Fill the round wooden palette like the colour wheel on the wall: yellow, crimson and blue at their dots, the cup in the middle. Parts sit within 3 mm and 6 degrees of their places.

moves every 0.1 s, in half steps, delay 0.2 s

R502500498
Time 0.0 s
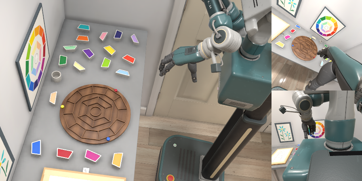C552 R563714432500600499402500519096t515488623i521606624m504606625r487607622l472604602e576656509

hold
Ri501500500r500489501l500498501
Ri502500500m501500500r500458494l502476507
Rm502500500r502437467l506446496
Rm502500500r503451448l507440468
Ri501500500l505464455
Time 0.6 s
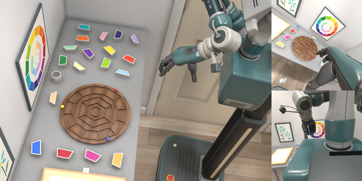C552 R563714432500600499402501519096t515488623i523605624m505606625r488560612l474574609e576656509

Rl501490466
Rl500501485
Rr500500498l500501496
Rr500501496l500501497 B501503500
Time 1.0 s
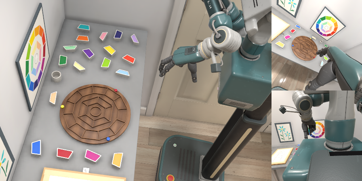C552 R563714432500600499402501519096t515488623i524605624m506606625r490539570l478538562e576656509

Rr500501496 B505512500
Rr500500498 B511524500
Rr500500499 B516537500
B520547500
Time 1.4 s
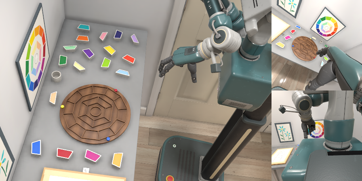C552 R561714429500600499402500519096t515488623i524605624m506606625r490540566l478539560e574656505

B524555500
B526559501
B527561501
B526560500
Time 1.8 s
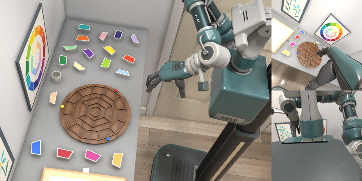C552 R549714412500600499402500519096t515488623i524605624m506606625r490540566l478539559e564656491

B525558500
B523552500
B519545500
B515534500
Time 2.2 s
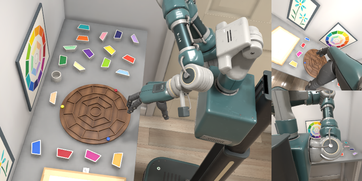C552 R532714387500600499402501519096t515488623i524605624m506606625r490540566l478539559e546656465

B510523500
B505510500
hold
hold
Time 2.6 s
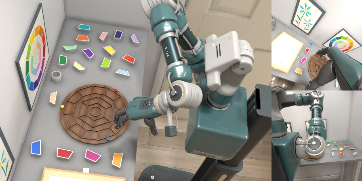C552 R526714377501600500402501519096t515488623i524605624m506606625r490540566l478539559e539656455

hold
hold
hold
hold
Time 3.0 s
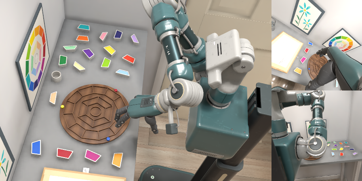C552 R527714378500600499402500519096t515488623i524605624m506606625r490540566l478539559e539656455

hold
hold
E494500
E473500
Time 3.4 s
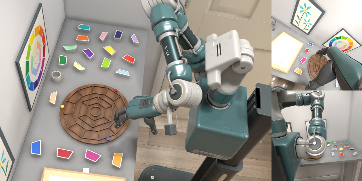C552 R526714378500600499402501519096t515488623i524605624m506606625r490540566l478539559e539656455

E443500
E415500
E404500
E417500
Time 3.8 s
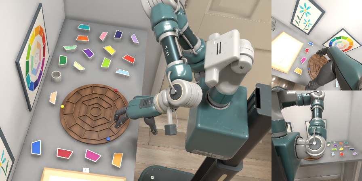C552 R526714378500600499402501519096t515488623i524605624m506606625r490540566l478539559e539656455

hold
hold
hold
hold
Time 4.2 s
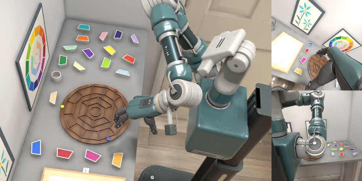C552 R526714378500600499402500519096t515488623i524605624m506606625r490540566l478539559e539656455

hold
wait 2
R486512500500488500500t500504501i500493501m500496500
R464528504500472500500t500509501i500488501m500491500
R428552511500446500500t500511501i500486500m500488500
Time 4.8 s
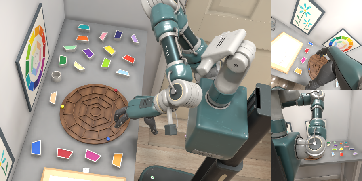C552 R526714378500600499402500518096t515488623i524605624m506606625r490540566l478539559e538657456

R400572515500424500500t500513500i500489500m500488500
R385584517499412498500t500512500i500489500m500488500e452628602
R383586518498410501500t500511500i500494500m500488500e467632593
R391582516498414501500t500506500i500496500m500495500e477624572
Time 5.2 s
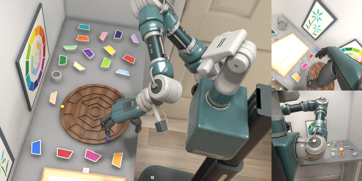C552 R510726380501600500403501477072t515503624i524588625m506592625r490540566l478539559e528676472

R401576512498422501500t500501500i500499500m501500500
R404570510497426502500t500507500i500495500m500497500r500500499l501500499
R405566511497428502500t499500500i500499500m500499500r500501500l501500500
R406564513498430501500t500507500i500497500m500496500r500500499
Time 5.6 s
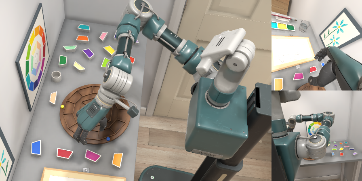C552 R487742384501600501432501427059t515510624i524582625m507585625r490540566l478539559e524699482

R414558510498436504500t500499500i500502500m500499500r500500501e474590467
R435548506498448504500
R458532505499464503500e486556467
R482512502499482503500e490528480
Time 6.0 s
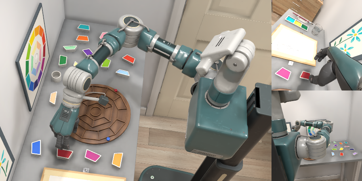C552 R469756387501600499472500404052t515514624i524581625m506581625r490540566l479539559e519717477

hold
hold
hold
hold
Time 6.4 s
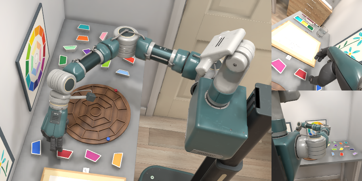C552 R465759388500600499483499401054t515512624i524582625m506581625r490540566l479539559e518720475

hold
R502500496
R502500496502500499500
hold
hold
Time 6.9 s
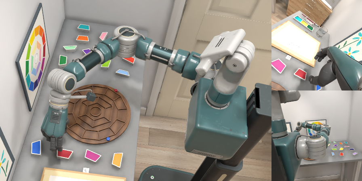C552 R465759388500600500483500401054t515512624i524582625m506581625r490540566l479539559e518720474

hold
R502502499
R502510499e499512498
R502526496e499530498
R502542496e499546498
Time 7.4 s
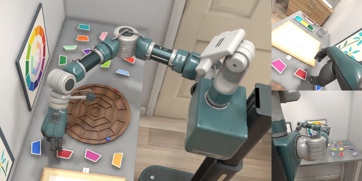C552 R465759388500600500483500401054t515512624i524582625m506581625r490540566l479539559e518721474

R501554497e499558498
R502560499e500560500
R503560498e500558500
R503554498e500554500
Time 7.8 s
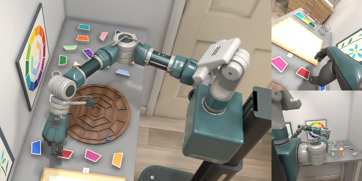C552 R465770388500600500483500401054t515512624i524582625m506581625r490540566l479539559e518731474

R501544497e499548498
R501530497e499536498
hold
hold
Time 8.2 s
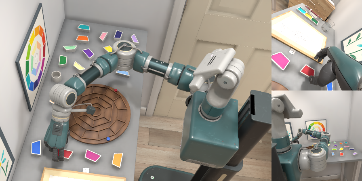C552 R465779388500600500483500401054t515512624i524582625m506581625r490540566l479539559e518739474

hold
hold
hold
R498512504t500503500i500497500m500496500
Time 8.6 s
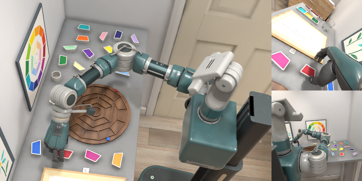C552 R465780387500600500483500401054t515512624i524582625m506581625r490540566l479539559e518741474

R494522506t500505500i500495500m500495500
R493532507t500505500i500495500m500495500
R496534505501500502500t500504500i500495500m500495500
R499534503t500504500i500495500m500495500
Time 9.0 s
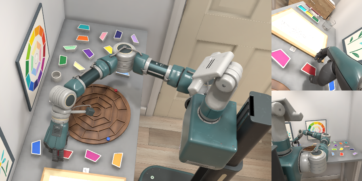C552 R464783389500600500483500401046t515516624i524577625m506577625r490540566l479539559e518743474

R500530500t500504500i500495500m500495500
R501520497t500504500i500495500m500495500
R501512497t500504500i500495500m500495500
Rt500504500i500495500m500495500
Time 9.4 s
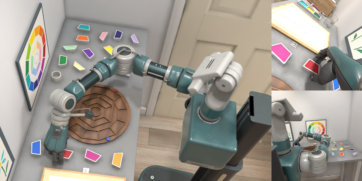C552 R463789390500600500483500401036t515520624i524572625m506571625r490540566l479539559e518746475

R502502499t500499500i500498500m500499500
Rt500507498i500497499m500497498r500500499
Rt501514497i499495499m500494498r500500497l500500498
Rt501519496i499493498m500492497
Ri499492498r500500497l501500497
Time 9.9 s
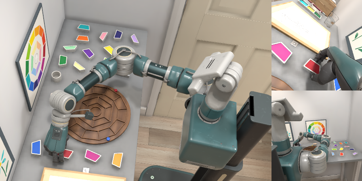C552 R463790390500600500483500401031t515522624i524569625m506568625r490540565l479539559e518747475

R502498496i499491498m499491497r500500497
R503492498r500500497l501500498
R506480501r500500497l500500498
R514462517500504500500
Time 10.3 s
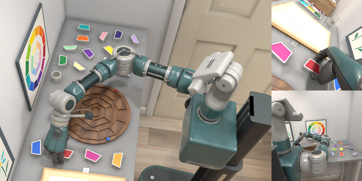C552 R463790389500600500483500401030t515523624i524568625m506568625r491540562l480539556e518747475

R524448537500508500500r500500497l500500498
R541448567500512500500e536468570
R555456588500514500500r500501498l500501498
R564474604500518500500
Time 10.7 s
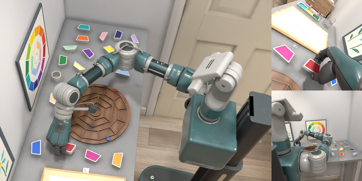C552 R468781397500600500479500402030t515523624i524568625m506568625r491540559l479539553e522742483

R567488607500520500500
R565498608502520499500r499501499l500501499e590498592
R564500606502518499500e596496583
R566500605501518497500e608500578
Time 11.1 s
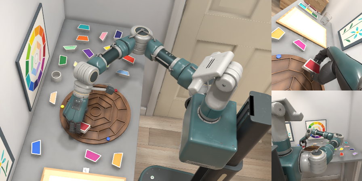C552 R481777419499600500466499406030t515523624i524568625m506568625r490541557l479541552e539741504

R567500607501518497500r500501499l500501499e615502571
R567500607502520499500e620498561
R566502605502520499500e626500552
R561502599500518500500
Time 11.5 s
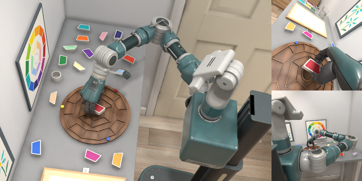C552 R494778442500600500453500412030t515523624i524568625m506568625r490542556l478542551e562740519

R556508590500516500500
R541512567502512499500
R526510540
R511506517501502497500
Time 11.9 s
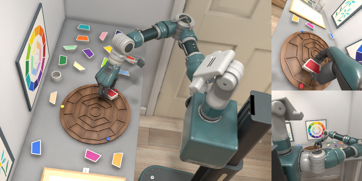C552 R505779461499600500443499418030t515523624i524568625m506568625r490542556l478542551e585740525

hold
hold
hold
R499508498501498502500
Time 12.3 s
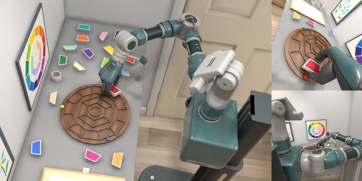C552 R507780463500600500442500418030t515523624i524568625m506568625r490542556l478542551e588740526

R497518499501494502500
R497526499
R499526498
R501520497
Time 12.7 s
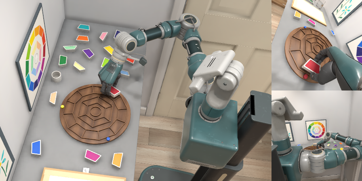C552 R506783464500600500445500417030t515523624i524568625m506568625r490542556l478542551e587741526

R503512498
hold
hold
R501500497
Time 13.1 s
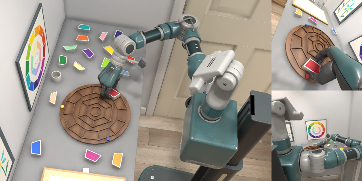C552 R506786464500600500445500417030t515523624i524568625m506568625r490542556l478542551e587742526

hold
Rt501513497i499493498m500494498r500501500
Rt500505499i500498499m500498499
R501500497t500499500i500501500m500501500r500499500
Rt500499500i500501500m500501500r500499500
Rt500498500i500502500m500502500
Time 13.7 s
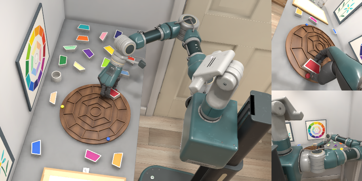C552 R506787464500600500445500417032t515522624i524569625m506569625r490542556l478542551e587742526

R502490499t500498500i500502500m500502500
R502480499t500495500i500506500m500506500r500500501l500499501
R502466499t500490500i500511500m500511500r500499504l501497503
R501460502t500492500l500499504
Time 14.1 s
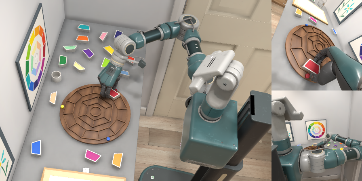C552 R506785464500600500445500417038t515519624i524573625m506572625r490541556l478542551e587742526

R490464518500504500500t500496500r500499506l500499503
R479476542500508500500r500500505l500499505
R462488577500512500500r500500504
R449496602500516500500l501500504
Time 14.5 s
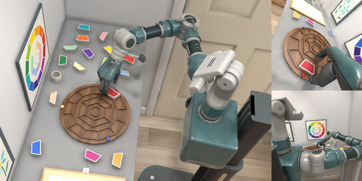C552 R504778468500600500442500418055t515512624i524582625m506581625r490540563l478539556e587740526

R441500619500520500500r500500502e493498500
R439498623500520500500e483496499
R438498626500520500500e472498497
R437500624501520502500e461502494
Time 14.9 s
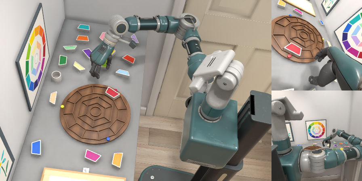C552 R494778488500600500434500425055t515512624i524582625m506581625r490540565l479539560e587741526

R441508619503520501500
R447516606503518501500
R460520578503514501500
R475518550501510502500
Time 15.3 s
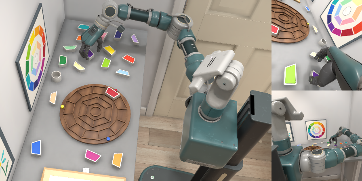C552 R480780516500600500423500436055t515512624i524582625m506581625r490540566l479539560e577741524

R490508521
hold
R501498497
hold
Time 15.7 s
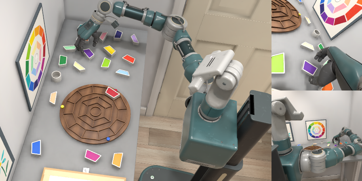C552 R477782523500600500420500440055t515512624i524582625m506581625r490540566l479539560e573742523

R501500497t500503500i500497500m500497500
R501508497t500505500i500495500m500495500
R501516497t500505500i500495500m500495500
R502524499t500504500i500495500m500495500
R502526499t500504500i500495500m500495500
